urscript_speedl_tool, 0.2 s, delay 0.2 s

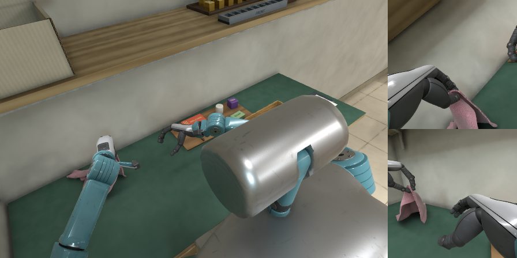R -148 675 664, -63 69 -36, -64 -20 74, 62, tips 15 8 125, 21 86 125, 4 86 125. L -330 613 582, -19 87 46, 33 50 -80, 1, tips 15 -40 123, 21 -56 125, 5 -57 125. Base. Camera 794, -4 66 75, 100 6 0

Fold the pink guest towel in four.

speedl(in_tool([-0.027, -0.044, -0.016, -0.01, 0.09, 0.04]), a=5) # right
rq_move(87) # right
set_thumb([0.000, 0.000, 0.000]) # right
set_index([0.000, 0.000, 0.000]) # right
set_middle([0.000, 0.000, 0.000]) # right
speedl(in_tool([0.093, 0.008, -0.073, 0.15, -0.05, -0.08]), a=5) # left
rq_move(255) # left
set_thumb([0.000, 0.000, 0.000]) # left
set_index([0.000, 0.000, 0.000]) # left
set_middle([0.000, 0.000, 0.000]) # left
set_base([0.000, 0.000, 0.00])
